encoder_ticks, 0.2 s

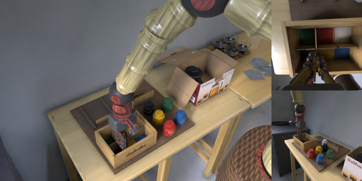R joints -15 27 38 91 0 24 31, 544 136 811, 0 0 -100, -28 -96 0, 2. Torso joints 262. Camera 144 580 1640, 45 -58 -67, -78 -62 1
1881,2354,2477,3086,2052,2322,2396,2,262

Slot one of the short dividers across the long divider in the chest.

1881,2354,2476,3085,2051,2325,2397,16,262
